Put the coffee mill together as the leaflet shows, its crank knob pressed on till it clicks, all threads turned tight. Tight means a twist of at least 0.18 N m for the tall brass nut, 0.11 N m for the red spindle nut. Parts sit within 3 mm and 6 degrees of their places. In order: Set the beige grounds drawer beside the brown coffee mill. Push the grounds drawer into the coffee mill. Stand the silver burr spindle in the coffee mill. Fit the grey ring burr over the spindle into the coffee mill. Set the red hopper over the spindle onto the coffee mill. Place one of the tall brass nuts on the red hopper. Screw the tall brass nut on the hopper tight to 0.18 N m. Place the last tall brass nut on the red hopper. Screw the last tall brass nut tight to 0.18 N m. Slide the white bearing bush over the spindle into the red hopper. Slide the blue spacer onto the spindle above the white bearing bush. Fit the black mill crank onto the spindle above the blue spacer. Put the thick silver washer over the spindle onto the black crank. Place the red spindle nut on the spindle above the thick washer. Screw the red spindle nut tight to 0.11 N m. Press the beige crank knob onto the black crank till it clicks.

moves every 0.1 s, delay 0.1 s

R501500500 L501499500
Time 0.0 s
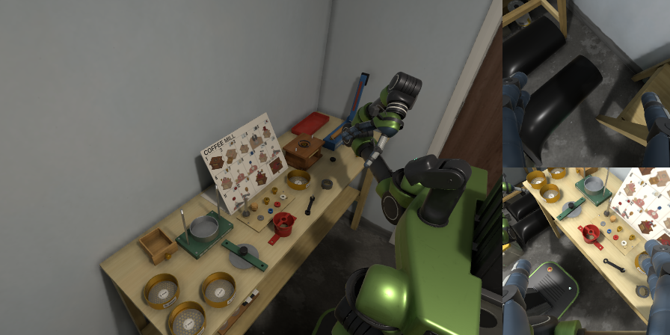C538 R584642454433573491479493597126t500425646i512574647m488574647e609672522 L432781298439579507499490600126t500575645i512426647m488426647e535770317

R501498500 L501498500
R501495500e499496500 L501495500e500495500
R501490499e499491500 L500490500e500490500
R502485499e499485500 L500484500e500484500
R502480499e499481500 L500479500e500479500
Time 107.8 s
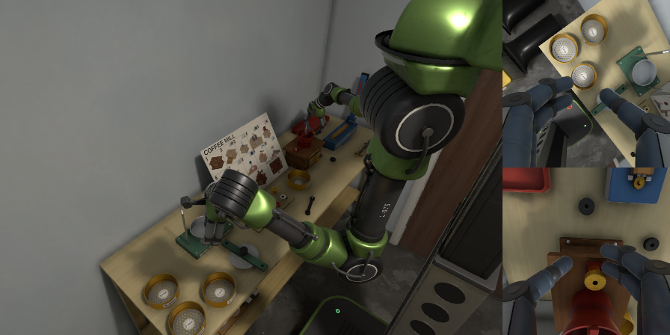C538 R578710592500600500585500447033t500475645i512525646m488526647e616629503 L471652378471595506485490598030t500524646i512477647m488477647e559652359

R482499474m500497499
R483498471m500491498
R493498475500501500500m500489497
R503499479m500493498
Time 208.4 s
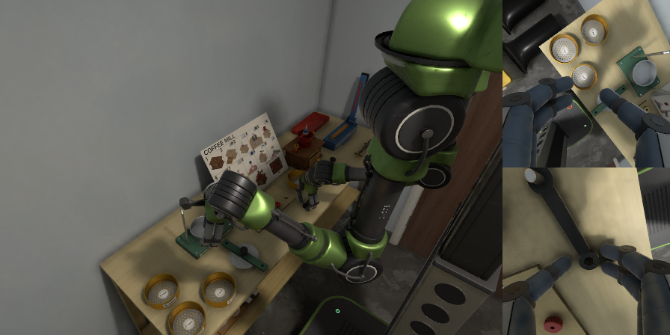C538 R557738486499600500553501415032t500475645i512524646m488524647e641652439 L471652377471595506485490598030t500524646i512477647m488477647e559652359

Rt500503499i500498499m500497499
Rt500507497i500495498m500494498
Rt500513494i500491496m500489496
Rt500516493i500489496m500487495
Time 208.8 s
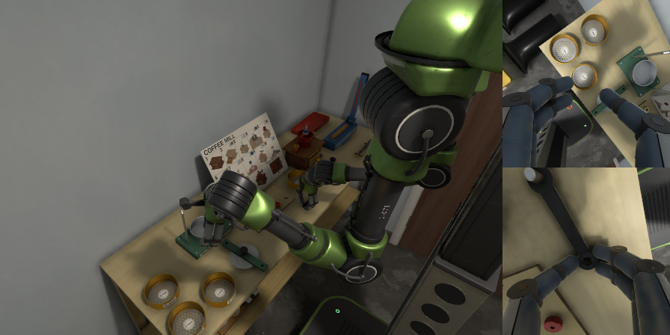C538 R556738486499600500553501415016t500483645i512516646m488517646e641652439 L471652377471595506485490598030t500524646i512477647m488477647e559652359

Rt500514494m500486495
R502494503500502500500t500514494i500489496
R502485510500504500500
R503473521500508500500m500486495
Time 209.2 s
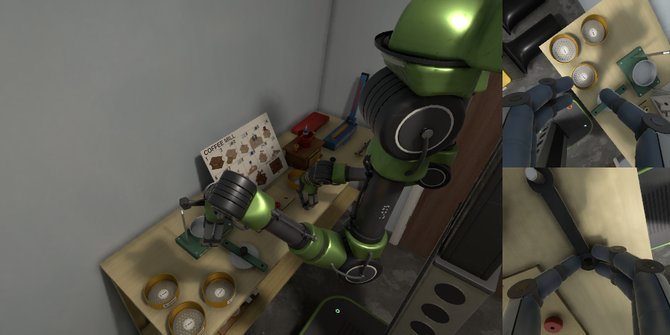C538 R557737486499600500553501415013t500485644i512515646m488517646e641652439 L471652377471595506485490598030t500524646i512477647m488477647e559652359

R503464534500513500500
R504458544500518500500
R505456549500520500500
R506457551501521499500
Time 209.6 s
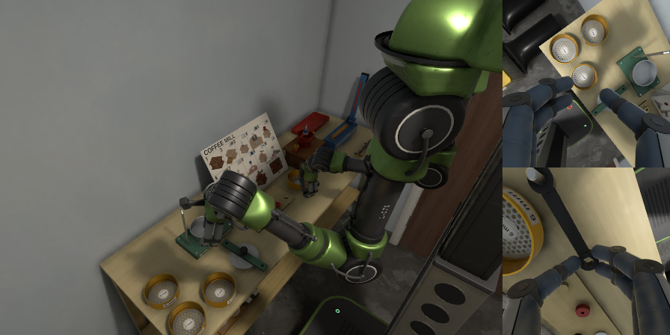C538 R557726497499600500541500409013t500485644i512515646m488517646e638652439 L471652377471595506485490598030t500524646i512477647m488477647e559652359

R506457553501521499500
R506458553501521499500
R506459554500521499500
R506461555500522499500
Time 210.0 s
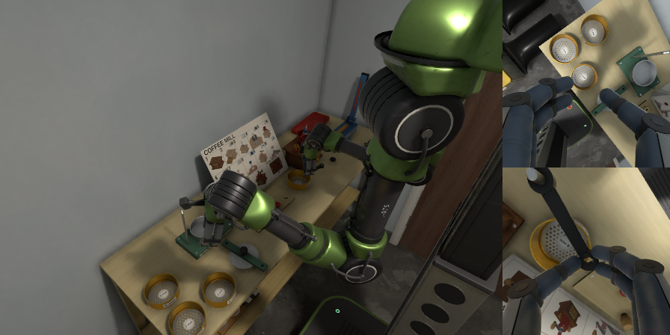C538 R559711515499600500516500401013t500485644i512515646m488517646e630652444 L471652377471595506485490598030t500524646i512477647m488477647e559652359

R505461556501522500500
R506462556501522499500
R506463556501523499500
R506465556500523499500
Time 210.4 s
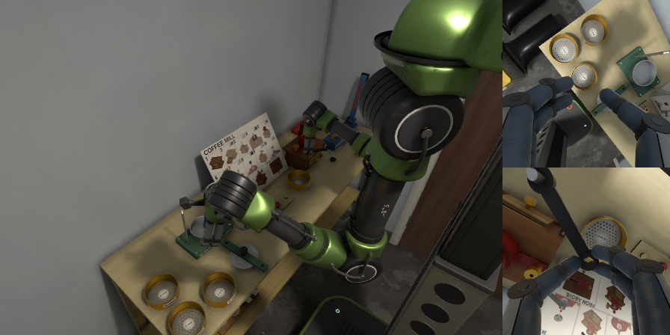C538 R561698535500600501489501401013t500485644i512515646m488517646e619651456 L471652377471595506485490598030t500524646i512477647m488477647e559652359

R506467557500523500500
R506469557500523500500
R506471555501522499500
R505475548501519499500
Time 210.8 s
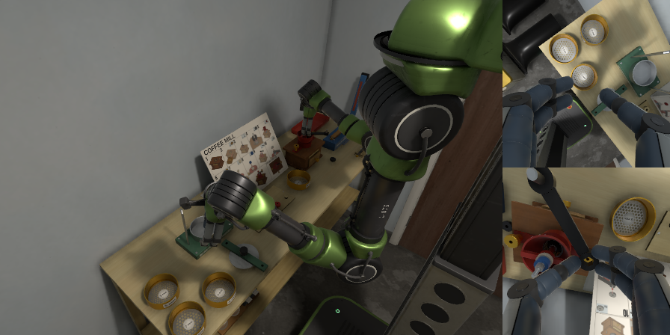C538 R563686555500600500462500408013t500485644i512515646m488517646e609645472 L471652377471595506485490598030t500524646i512477647m488477647e559652359

R504480537501515499500
R503487524500510500500
hold
hold
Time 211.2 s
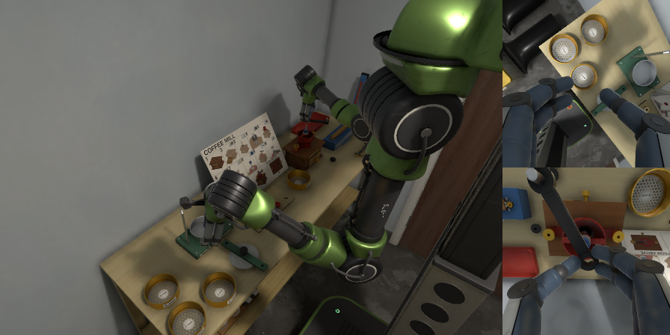C538 R565679570501600500444501417013t500485644i512515646m488517646e603637485 L471652378471595506485490598030t500524646i512477647m488477647e559652359

hold
R501498499501500500500
hold
R501504500499500500500
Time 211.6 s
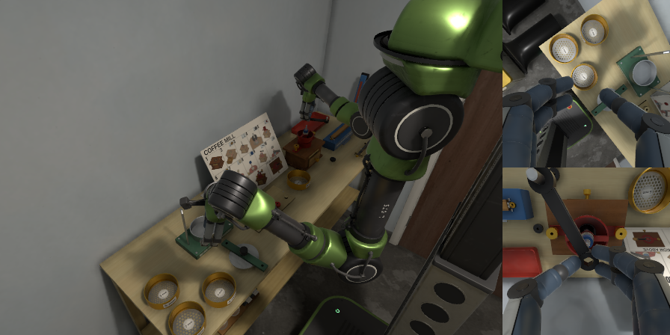C538 R565679571501600500443501418013t500485644i512515646m488517646e603637486 L471652377471595506485490598030t500524646i512477647m488477647e559652359

R501513501496499499500t500513495m500485494
R501522502495499499500
R501527502496499499500
R501526500
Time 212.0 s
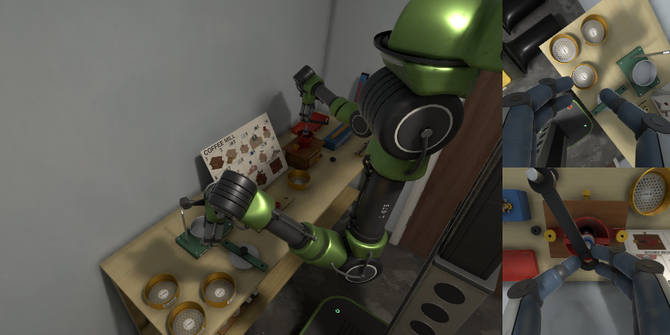C538 R565683572502600497443498418013t500485644i512514646m488516646e602636487 L471652377471595506485490598030t500524646i512477647m488477647e559652359

R501520499499500500500
R501512499
hold
hold
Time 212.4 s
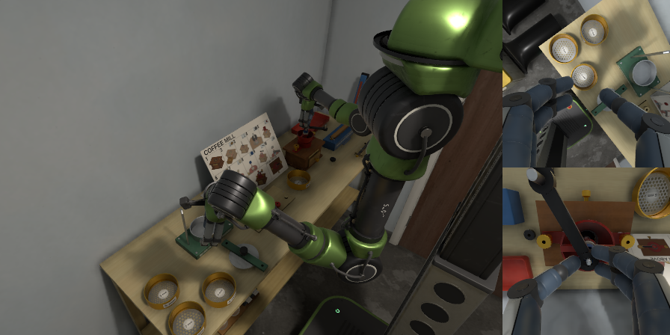C538 R565691572502600495444497418013t500485644i512514646m488516646e602635488 L471652377471595506485490598030t500524646i512477647m488477647e559652359

R500500499
hold
hold
R501502499
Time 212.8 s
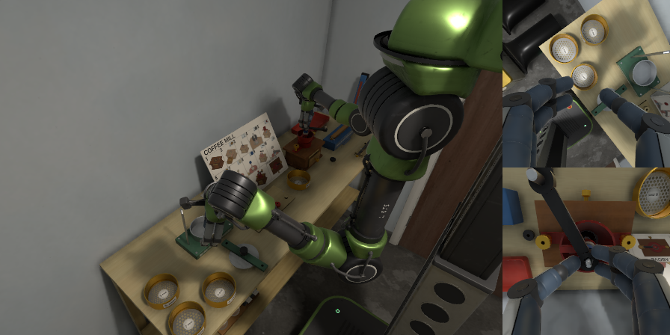C538 R565691572502600495443497418013t500485644i512514646m488516646e602635488 L471652377471595506485490598030t500524646i512477647m488477647e559652359

R501505499
hold
hold
hold
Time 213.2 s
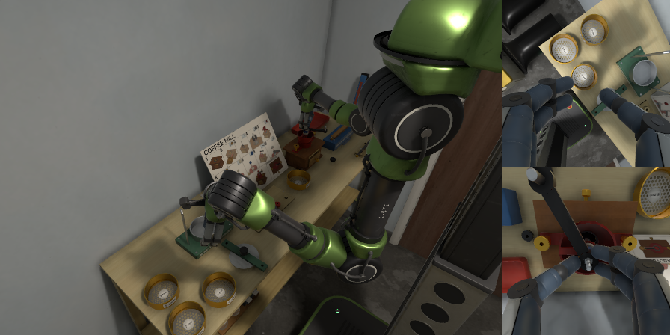C538 R565693572502600495444497418013t500485644i512514646m488516646e602635488 L471652377471595506485490598030t500524646i512477647m488477647e559652359

Rt500513495m500487495
Rt500504500i500499501m500495500
Rt500484506i500518505m500513504
Rt500465507i500546504m500539505
Rt500448501i500548502m500545502
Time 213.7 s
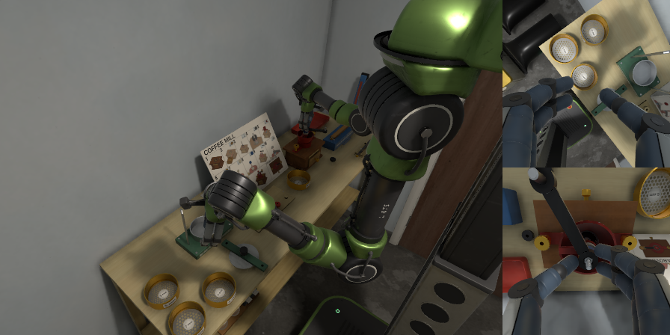C538 R565693572502600495444497418028t500478648i512523649m488522649e602635488 L471652377471595506485490598030t500524646i512477647m488477647e559652359

Rt500457496i500535497m500536498
Rt500473494i500522495m500524495
Rt500487496i500513496m500516496
hold
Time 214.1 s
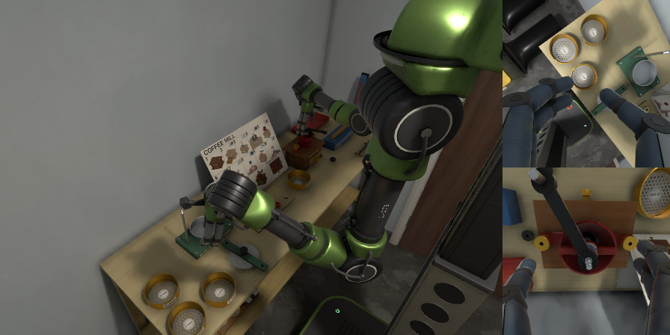C538 R565693572502600495444497418122t500428647i512569648m488567649e602635488 L471652377471595506485490598030t500524646i512477647m488477647e559652359

R500498498500499500500t500503499i500498499m500499499
R496492496501497500500t500512500i500489500m500489500
R490486492504494500500i500489500
R481485485507489501500t500511499i500490499m500490499
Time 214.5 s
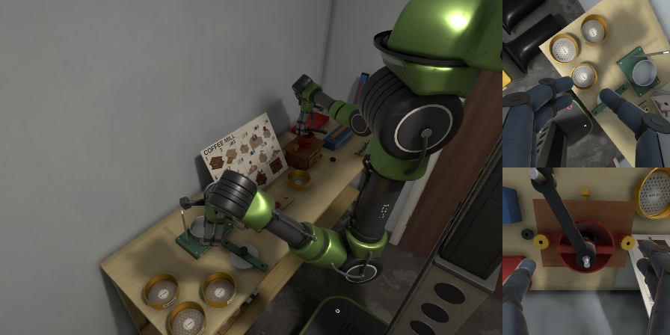C538 R564691571502600496445497416115t500433646i512565647m488565648e602636488 L471652377471595506485490598030t500524646i512477647m488477647e559652359

R474488479509485501500t500511499i500490499m500491499
R471491474511482501500t500511500i500489500m500490500
R471493472512482501500t500512500i500488500m500489500
R474497471512482501500t500513497i500488498m500488499
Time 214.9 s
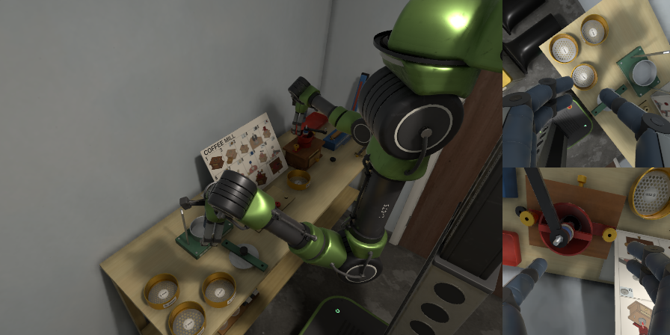C538 R555688565501600507461507408089t500447645i512553647m488553647e602640479 L471652377471595506485490598030t500524646i512477647m488477647e559652359

R477501471512482502500t500512492i500488493m500489495
R480506470512482502500t500513486i500487487m500488489
R484511470513482502500t500512487i500488486m500487485
R488517470513482502500t500511492i500489491m500489489
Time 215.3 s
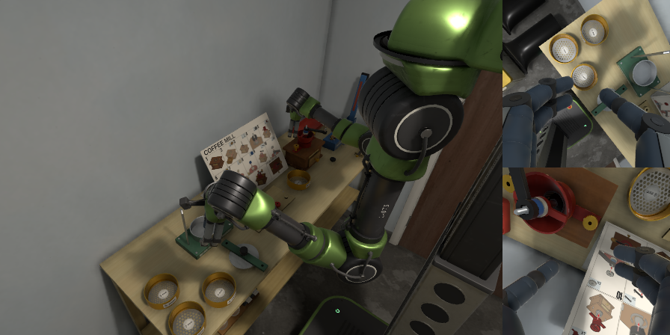C538 R546688555496597522482521404056t500463635i512535637m488537639e607645468 L471652377471595506485490598030t500524646i512477647m488477647e559652359

R492523470513482503500t500504496i500497496m500497494
R496529470512482504500t500502499i500498499m500497498
R499533470512482504500t500502499i500499499
R503536469511481504500t500504499i500497499m500496499
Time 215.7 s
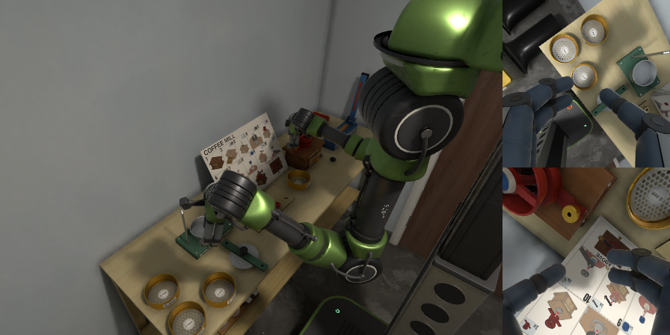C538 R543697545487593535503536407042t500470630i512529631m488530631e616650456 L471652377471595506485490598030t500524646i512477647m488477647e559652359

R506537468510480504500t500501500i500499500m500499500
R509535467509480504500t500504498i500497499m500497499
R510533466508480504500t500499500i500500501m500499500
R510529465507479503500
